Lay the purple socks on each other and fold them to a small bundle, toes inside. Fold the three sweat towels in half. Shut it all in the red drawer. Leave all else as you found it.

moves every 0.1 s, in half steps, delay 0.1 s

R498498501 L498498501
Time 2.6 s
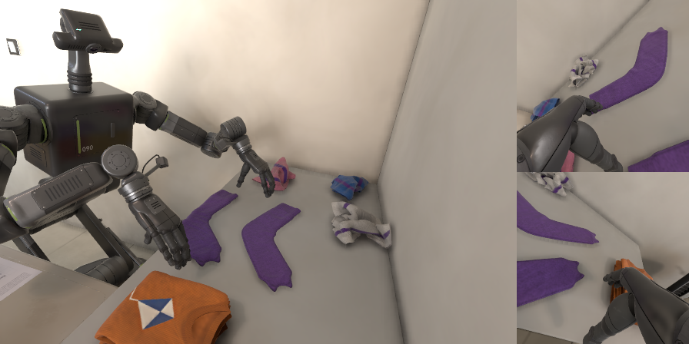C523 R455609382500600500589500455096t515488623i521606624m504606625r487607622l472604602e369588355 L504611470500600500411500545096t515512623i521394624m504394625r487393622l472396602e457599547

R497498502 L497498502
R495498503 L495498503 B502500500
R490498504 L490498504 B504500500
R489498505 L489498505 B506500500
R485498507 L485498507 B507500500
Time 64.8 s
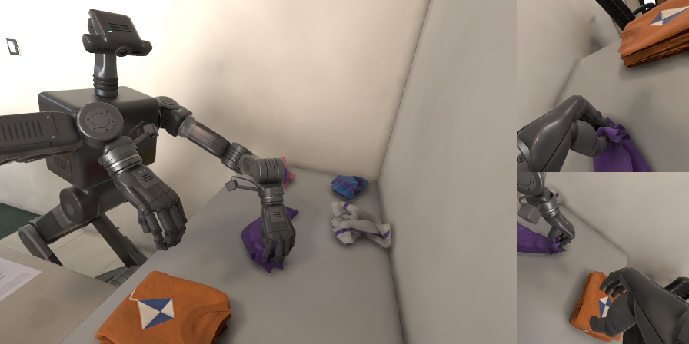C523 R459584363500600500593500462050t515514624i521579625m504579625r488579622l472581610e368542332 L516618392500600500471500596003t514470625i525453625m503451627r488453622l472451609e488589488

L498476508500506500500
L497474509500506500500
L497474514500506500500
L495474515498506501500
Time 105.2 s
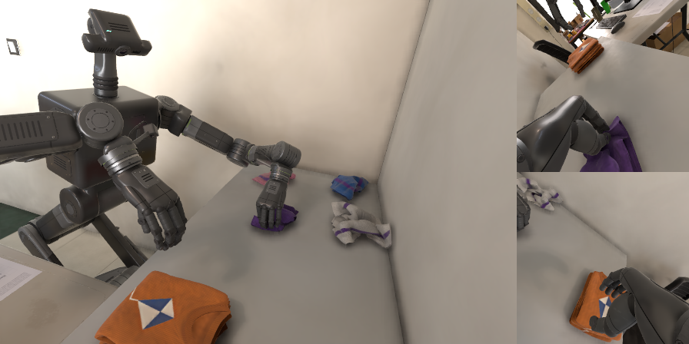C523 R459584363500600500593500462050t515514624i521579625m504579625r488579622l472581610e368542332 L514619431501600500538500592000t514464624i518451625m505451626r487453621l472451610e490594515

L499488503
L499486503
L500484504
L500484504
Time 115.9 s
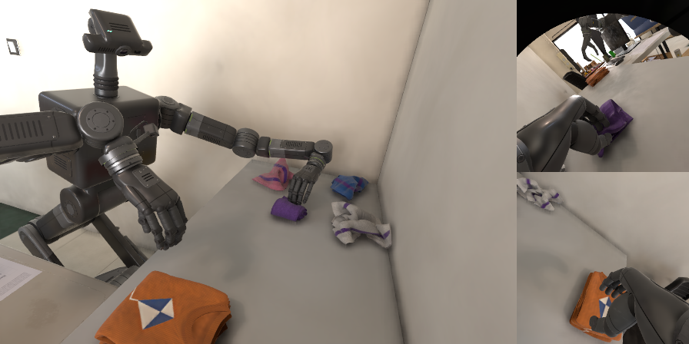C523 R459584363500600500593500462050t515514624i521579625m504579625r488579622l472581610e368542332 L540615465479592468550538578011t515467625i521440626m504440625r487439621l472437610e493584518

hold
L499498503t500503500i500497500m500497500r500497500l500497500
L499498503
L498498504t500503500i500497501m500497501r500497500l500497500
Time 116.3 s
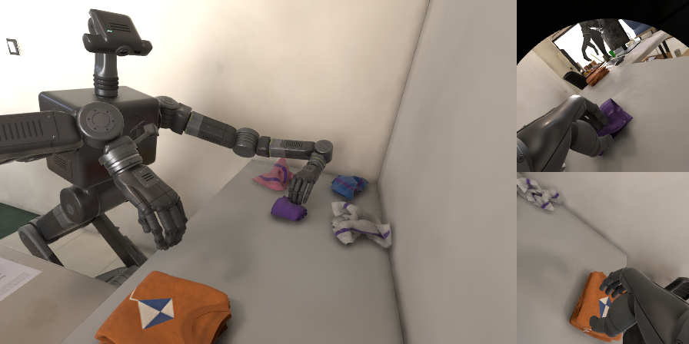C523 R459584363500600500593500462050t515514624i521579625m504579625r488579622l472581610e368542332 L541615465479592468550538578018t515470625i521437625m504437625r487436621l472434610e494583518

L498498504
L499498506t500503500i500497500m500497500r500497500l500497500
hold
L499496503501500497500t500503500i500497500m500497500r500497500l500497500
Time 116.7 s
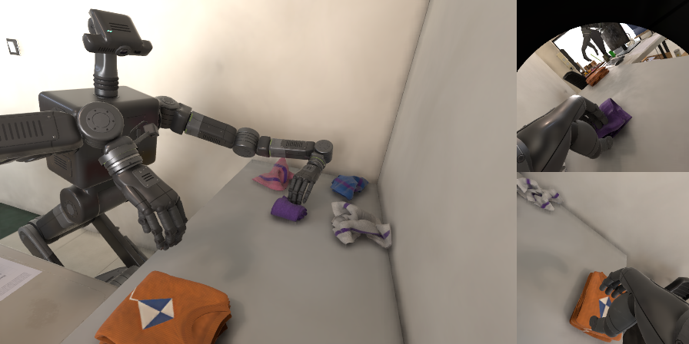C523 R459584363500600500593500462050t515514624i521579625m504579625r488579622l472581610e368542332 L541615466479592468550538578023t515472625i521434625m504434625r487433621l472431610e494583518

L499494503502500496500m500497500
L498488504505500497500t500503500i500497500m500496500r500497500l500497500
L498482504507500496500t501503500i500497500r500497500l500497500
L498478504507500496500t501503500i500497500m500497500r500497500l500497500
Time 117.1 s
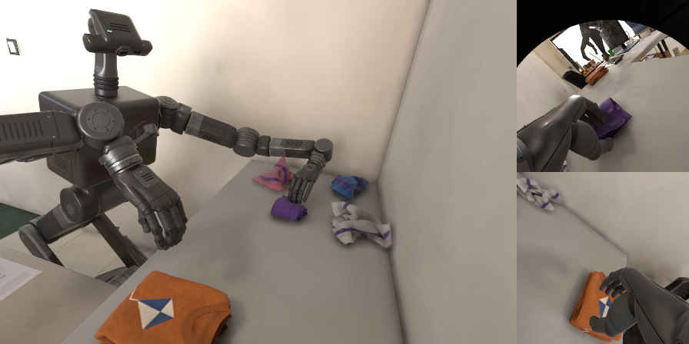C523 R459584363500600500593500462050t515514624i521579625m504579625r488579622l472581610e368542332 L541614466481593470551535579030t514475625i521431625m504430625r487430621l472428610e494583519

L495476503507500496500t500503500i500497500m500498500r500497500l500497500
L495474503507500496500t500504500i500497500m500497500r500497500l500497500
L495474503506500494500i500497500m500497500l500497500
L497474502506500494500t500503500i500497500m500497500r500497500l500497500e503488512
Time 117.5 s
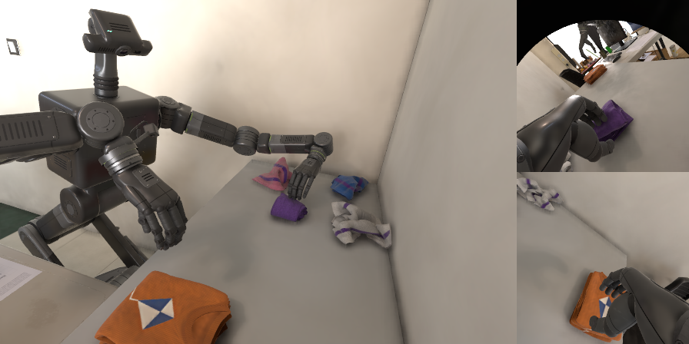C523 R459584363500600500593500462050t515514624i521579625m504579625r488579622l472581610e368541332 L541610467484595475552530580037t515479625i521427625m504427625r487426621l472425610e494582521

L494478502507498496500t500503500i500497500m500497500r500497500l500497500e501490513
L493478500507496496500t500503500i500497500m500497500r500497500l500497500
L493478500508496495500t500504500i500497500m500497500r500497500l500497500
L492480503508496495500i500497500m500497500r500497500l500497500
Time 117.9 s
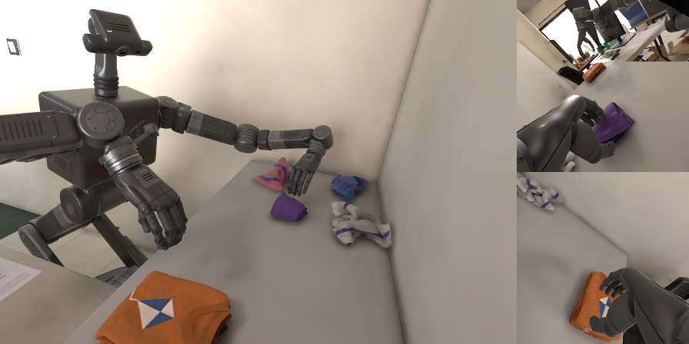C523 R459583363500600500593500462050t515514624i521579625m504579625r488579622l472581610e368541332 L541606467488597479551524582044t515482625i521424625m504423625r487423621l472421610e494581524

L491480501508496495500t500504500i500497500m500497500r500496500l501497500
L491482501507496496500i500497500m500497500l501497500
L493482500507496496500t500503500i500497500m500497500r500497500l500497500
L494484502507496496500t500503500i500497500m500497500r500497500l500497500
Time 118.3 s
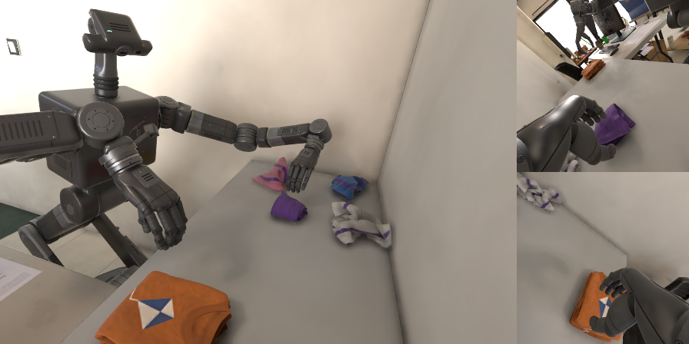C523 R459584363500600500593500462050t515514624i521579625m504579625r488579622l472581610e368542332 L539602468491598484550518585051t515486625i521420625m504420625r487419621l473417610e493580526

L491484501507498496500t500503500i500497500m500497500
L491484501505498497500t500503500i500497500m500497500r500497500l500498500
L493486500505498497500
L494488502
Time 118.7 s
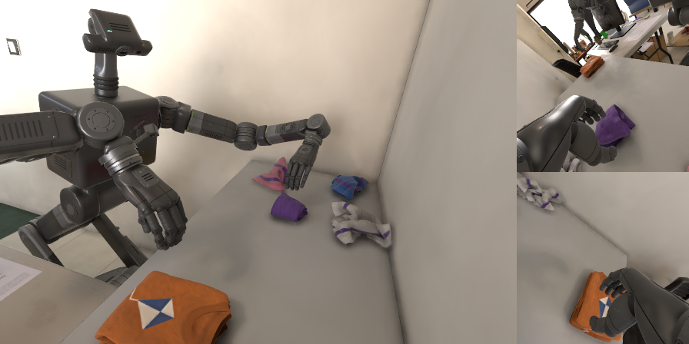C523 R459584363500600500593500462050t515514624i521579625m504579625r488579622l472581610e368541332 L538600468494599489549513586058t515490625i521417625m504416625r487416621l472414610e493580527

L496494500502498499500
hold
L498498501
hold
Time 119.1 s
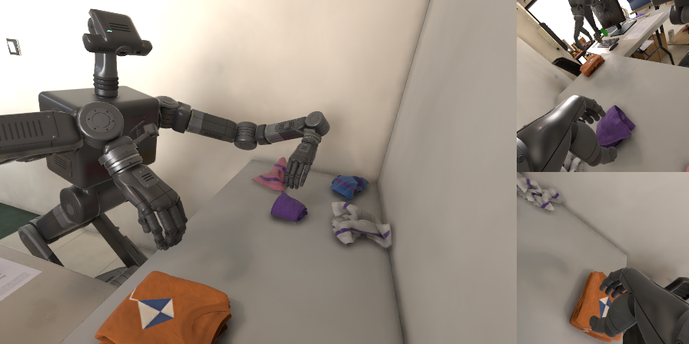C523 R459584363500600500593500462050t515514624i521579625m504579625r488579622l472581610e368541332 L538599468495599490548511587059t515490625i521416625m504416625r487415621l472414610e493579528

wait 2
E506500
E526500
E555500
E578500
E582500
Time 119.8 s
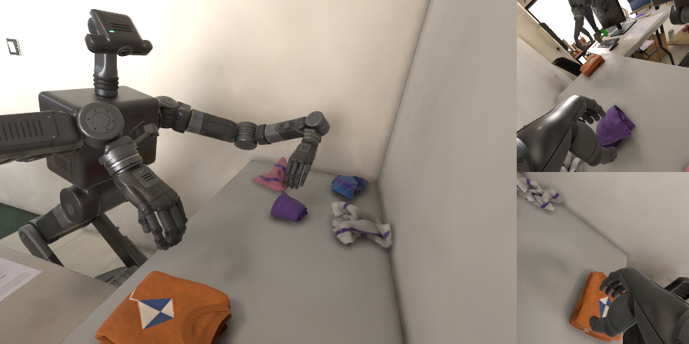C523 R459584363500600500593500462050t515514624i521579625m504579625r488579622l472581610e368541332 L538599468495599490548511587059t515490625i521416625m504416625r487415621l472414610e493579528

E563500
hold
hold
hold
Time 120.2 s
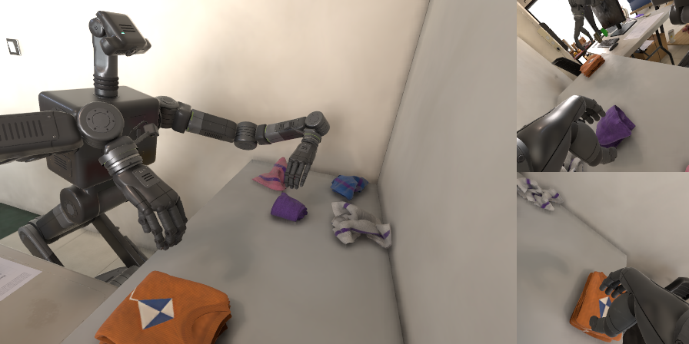C523 R459584363500600500593500462050t515514624i521579625m504579625r488579622l472581610e368541332 L538599468495599490548511587059t515490625i521416625m504416625r487415621l472414610e493579528

hold
hold
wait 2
R498492500 L498490500
R496476503e504506499 L496476501e496486487
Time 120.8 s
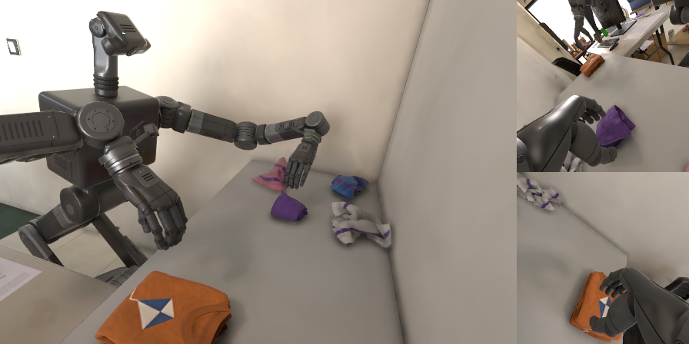C523 R459583363500600500593500462050t515514624i521579625m504579625r488579622l472581610e368541332 L538598468495599490548511587059t515490625i521416625m504416625r487415621l472414610e493579528

R496458503500500498500e504502499 L496456503500500498500e490468477
R496444501e504490501 L496442501e487450474
R496438501e505480505 L496438501e489444473
R498444500e507476505 L498444500e492444475
